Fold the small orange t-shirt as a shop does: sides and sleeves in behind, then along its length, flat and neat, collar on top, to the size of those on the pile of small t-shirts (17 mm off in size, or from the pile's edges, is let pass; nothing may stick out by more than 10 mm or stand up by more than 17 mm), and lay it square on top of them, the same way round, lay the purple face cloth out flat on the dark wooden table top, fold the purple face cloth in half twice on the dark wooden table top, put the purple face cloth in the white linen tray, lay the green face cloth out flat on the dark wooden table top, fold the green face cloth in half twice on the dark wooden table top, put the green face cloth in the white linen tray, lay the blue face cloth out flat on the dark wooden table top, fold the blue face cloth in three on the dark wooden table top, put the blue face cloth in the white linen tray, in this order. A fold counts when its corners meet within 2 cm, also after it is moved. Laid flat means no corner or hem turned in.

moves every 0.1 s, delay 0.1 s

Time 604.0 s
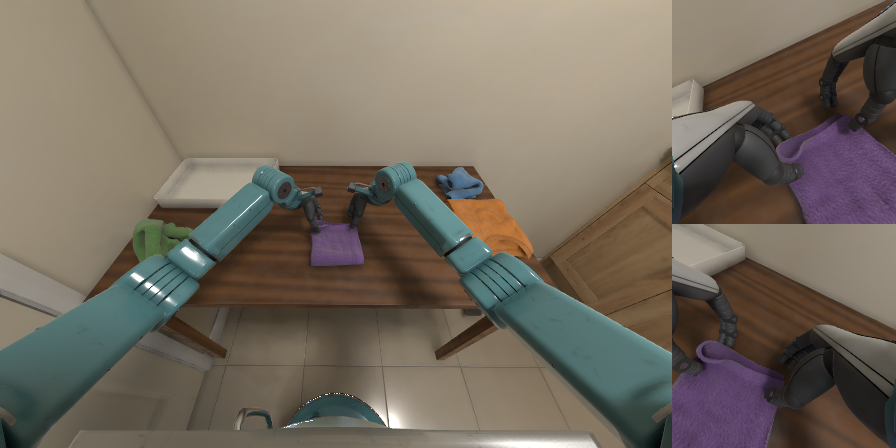C548 R513624366464592483501519598041t515519624i521575625m504575625e567584287 L488624362535592482499481402042t515482624i521425625m504425625e427584288 E500549

R500476499511500500500 L500475499511500500500
R500474497510500500500 L500474497509500500500
R500482497506500500500 L500483498506500500500
hold
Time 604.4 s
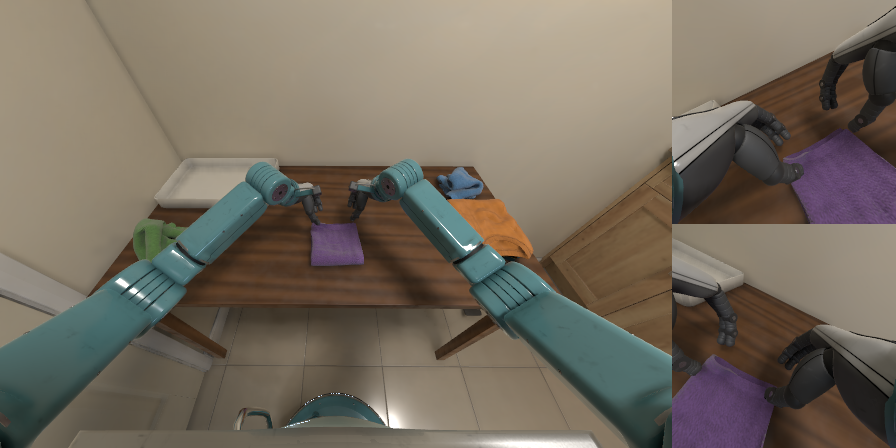C548 R513614366464593496501505600041t515519624i521575625m504575625e571586285 L488614362535593495499495400042t515482624i521425625m504425625e423584287 E500549

L500499500
hold
hold
R506497499501500500500 L503500498500499502500t500506500i500494500m500494500
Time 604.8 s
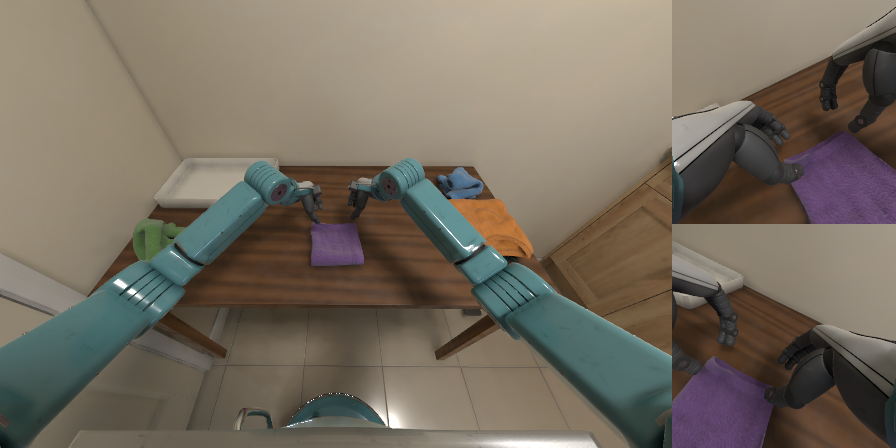C548 R513614366464593496501505600041t515519624i521575625m504575625e571586285 L488614362535593495499495400042t515482624i521425625m504425625e423584287 E500549

R514495497502500500500 L506500495500497506500t500511500i500488500m500488500
R523492494503500500500 L510500491500495510500t500514500i500486500m500486500
R528490492505500499500 L512500489500494512500i500490500
R531489491505500499500 L513500488500493514500
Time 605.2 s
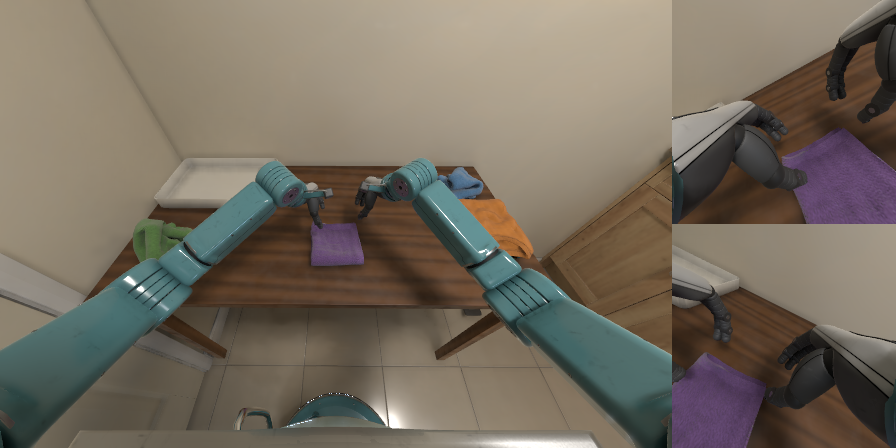C548 R522611364465594500501500600041t515519624i521575625m504575625e579587281 L491615359524597497506495400069t515495624i521411625m504411625e427584288 E500549

R531489490505500499500 L513500489501493514500
R531489489505500500500e530500485 L512500490501493514500
R531490489505500500500 L511501490500492513500
R531491489504500500500 L510501490500492509500
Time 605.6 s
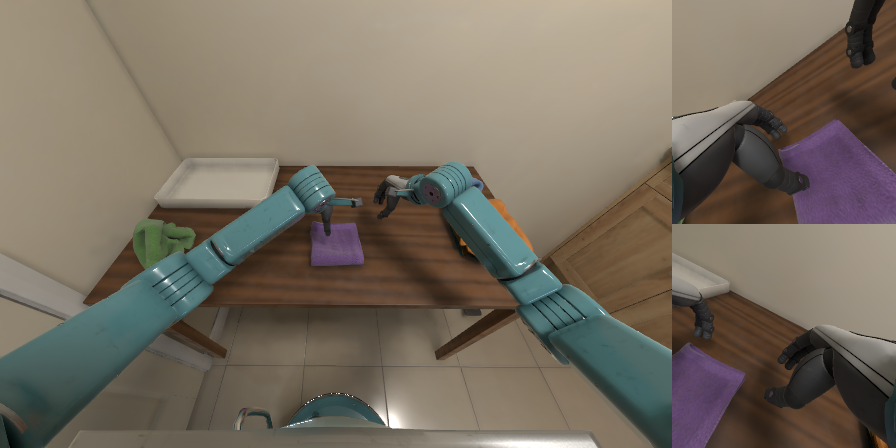C548 R535607359466594508501492600041t515519624i521575625m504575625e591588275 L495615355505600499518499402073t515497624i521409625m504410625e437582290 E500549

R530491488503499500500 L508503491500493505500
R530491488503499500500 L507506491500493502500
R530492487502500500500 L507508492501493501500
R530492486502500500500 L507511492501493500500
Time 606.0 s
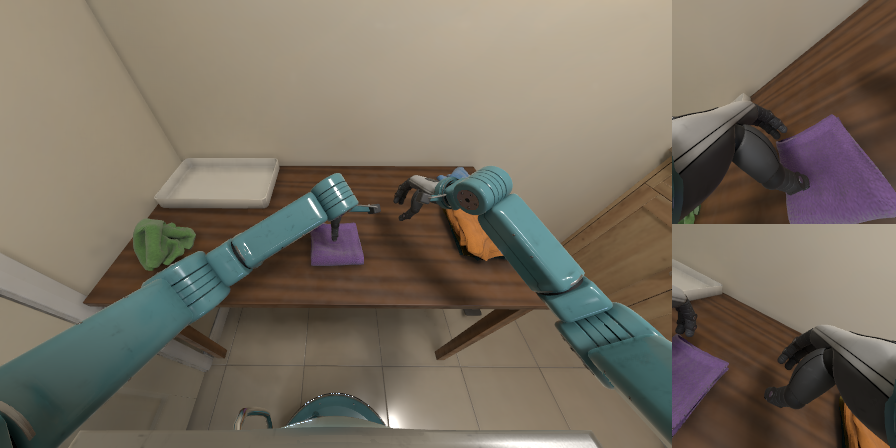C548 R547603354466593512501488599041t515519624i521575625m504575625e601587267 L498617351500600500528500404073t515497624i521409625m504410625e443583290 E500549

R530491486503500500500 L506513493501493500500
R530492486 L506515493500493500500
R529493486502500500500 L505516493500493500500
R524495488502500500500 L504513495500494500500
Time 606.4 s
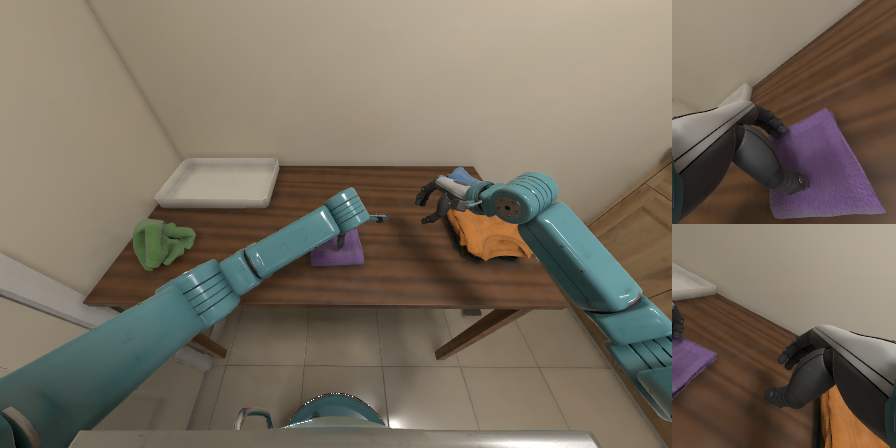C548 R560600348466593515501484599041t515519624i521575625m504575625e611584258 L500623348500600501538501407073t515497624i521409625m504410625e447586287 E500549

R517496491 L502510496500496500500
R509498495501500500500 L501506498
Le499498502
hold
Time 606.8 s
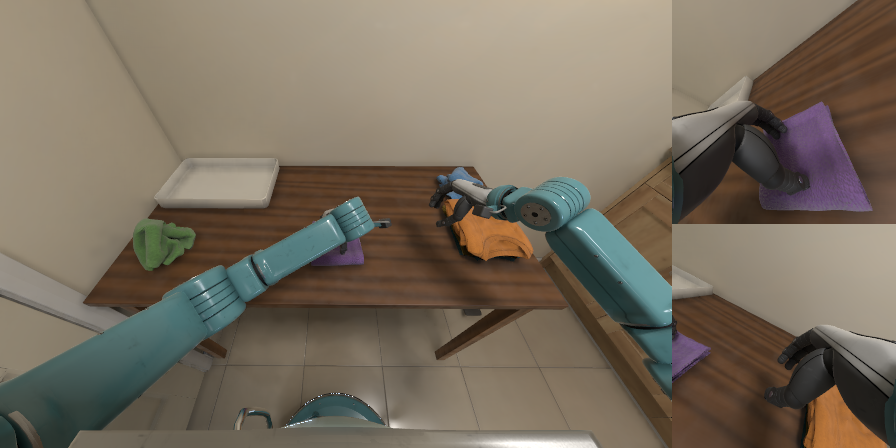C548 R564599346466592517501482598041t515519624i521575625m504575625e615582253 L501626347500600501541501409073t515497624i521409625m504410625e448586286 E500549

hold
R500500500
L500501500
L500504500
L500506500
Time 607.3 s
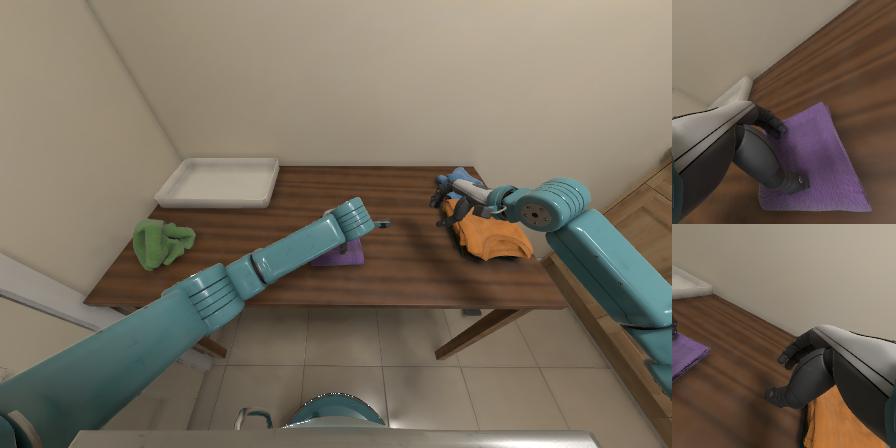C548 R564599346466592517501482598041t515519624i521575625m504575625e615582253 L501626347500600501541501409073t515497624i521409625m504410625e448586287 E500549

L500507500
L500507500
L500507500
L500506500
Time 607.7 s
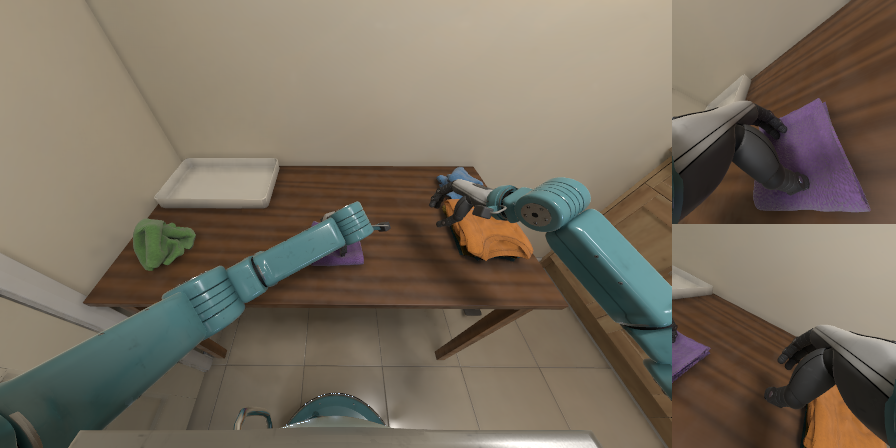C548 R564599346466592517501482598041t515519624i521575625m504575625e615582253 L501629347500600501541501409073t515497624i521409625m504410625e448587286 E500549

L500504500
hold
Lt501500501
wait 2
Lm500499500
Lt500501500
Lm501499500
Li500501500m501500500
Lt500496500i500504500m500502500
Lt501490500i500508500m500504500
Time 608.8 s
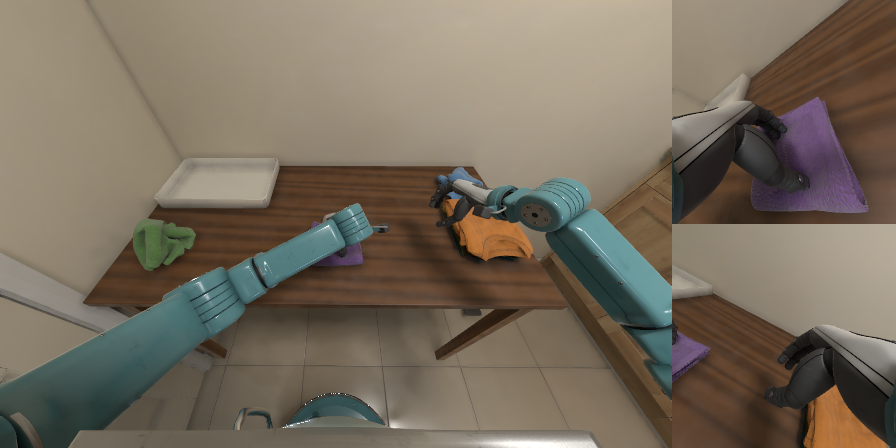C548 R564599346466592517501482598041t515519624i521575625m504575625e615582253 L501630347500600501541501409072t515496625i521410625m504410625e448587286 E500549

L500502497500503500500t501488500i500509500m500505500
L500501495500506500500t500492500m500505500
L500501494500508500500i500504500m500505500
L500502494500508500500i500503500m500505500
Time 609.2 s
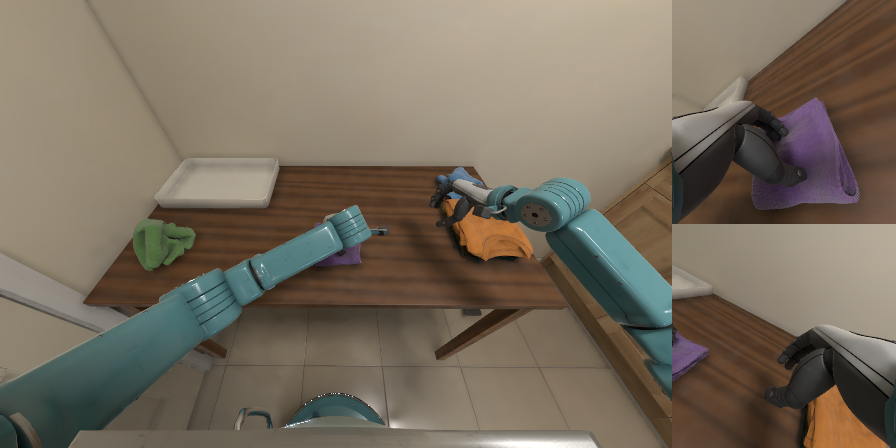C548 R564599346466592517501482598041t515519624i521575625m504575625e615582253 L501630346500600501535501406055t516486625i521418625m504415625e446588285 E500549

L500502493500509500500i500503500m500504500
L499502493500509500500m500504500
L500502492500510500500
L500502492499511500500i500502500
